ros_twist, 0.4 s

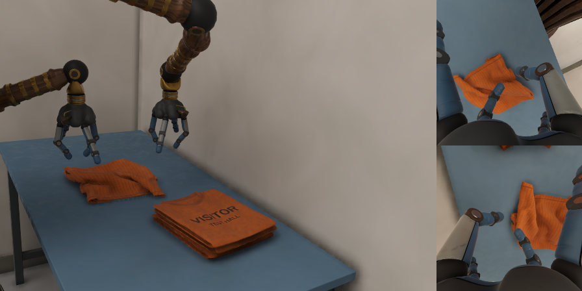R 669 -89 986, 0 0 -100, -59 81 0, 40, tips 0 -30 179, 146 0 157, 0 30 179, -146 0 158. L 329 -3 986, 0 0 -100, -100 7 0, 41, tips 0 30 179, 146 0 157, 0 -30 179, -146 0 158. Base. Camera -393 -1308 1489, 71 64 -30, 68 -73 7

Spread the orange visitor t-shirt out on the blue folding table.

right_twist: {linear: {x: -0.049, y: -0.030, z: -0.069}, angular: {x: 0.00, y: 0.01, z: -0.40}}
right_gripper: {position: 0.027}
right_thumb: {thumb_x: 0.000, thumb_y: 0.019, thumb_z: -0.005}
right_index: {index_x: -0.002, index_y: 0.000, index_z: 0.000}
right_middle: {middle_x: 0.002, middle_y: -0.026, middle_z: -0.007}
right_ring: {ring_x: 0.001, ring_y: 0.000, ring_z: 0.003}
left_twist: {linear: {x: 0.024, y: -0.024, z: -0.071}, angular: {x: -0.01, y: -0.03, z: -0.14}}
left_gripper: {position: 0.025}
left_thumb: {thumb_x: 0.000, thumb_y: -0.018, thumb_z: -0.008}
left_index: {index_x: -0.010, index_y: 0.000, index_z: 0.009}
left_middle: {middle_x: 0.000, middle_y: 0.028, middle_z: -0.011}
left_ring: {ring_x: 0.006, ring_y: 0.000, ring_z: 0.005}
cmd_vel: {linear: {x: 0.000, y: 0.000}, angular: {z: 0.000}}
